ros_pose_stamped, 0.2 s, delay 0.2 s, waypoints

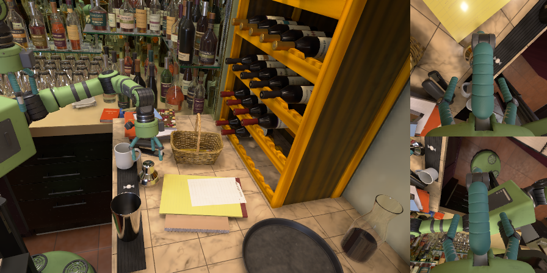R 287 -1 399, 0 0 -100, 0 -100 0, 102. L 540 241 123, 18 -18 -97, 19 -96 21, 102. Camera 890 -452 747, -17 82 -55, 95 28 11
right_pose: {position: {x: 0.2866, y: -0.0006, z: 0.3988}, orientation: {x: -1.000, y: 0.001, z: 0.000, w: 0.001}}
right_gripper: {position: 0.1019}
left_pose: {position: {x: 0.5399, y: 0.2414, z: 0.1228}, orientation: {x: 0.986, y: 0.104, z: 0.082, w: 0.099}}
left_gripper: {position: 0.1020}

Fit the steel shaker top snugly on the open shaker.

right_pose: {position: {x: 0.2866, y: -0.0002, z: 0.3988}, orientation: {x: -1.000, y: 0.001, z: 0.000, w: 0.001}}
left_pose: {position: {x: 0.5530, y: 0.2322, z: 0.1249}, orientation: {x: 0.989, y: 0.085, z: 0.110, w: 0.052}}
